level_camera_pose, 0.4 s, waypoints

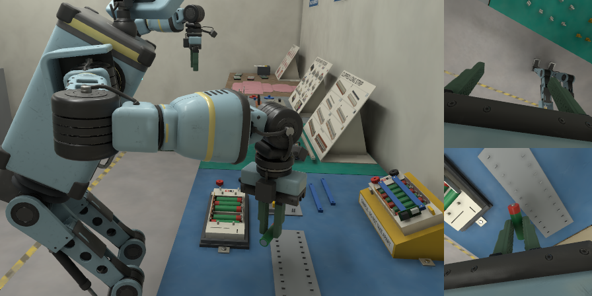R 100 377 632, 1 100 2, 87 0 -50, 17. L -113 186 1604, 0 100 0, 16 0 -99, 110. Base. Camera 1257, 1 32 95, 100 -2 0
R525594408501600502587500450017 L472546651500600500516500401110 B500500500

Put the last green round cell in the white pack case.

R518594422498600505599501516011
